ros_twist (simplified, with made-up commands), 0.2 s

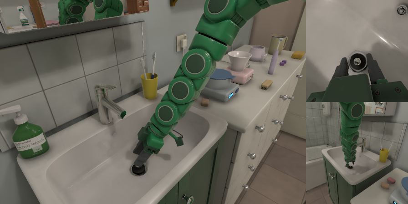R 674 80 760, 45 33 -83, 61 -80 1, 44. Camera 368 473 1273, 44 -74 -51, -87 -49 -4

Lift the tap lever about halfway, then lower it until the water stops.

twist: {linear: {x: -0.007, y: -0.028, z: 0.208}, angular: {x: 0.08, y: -0.07, z: -0.52}}
gripper: {position: 0.044}
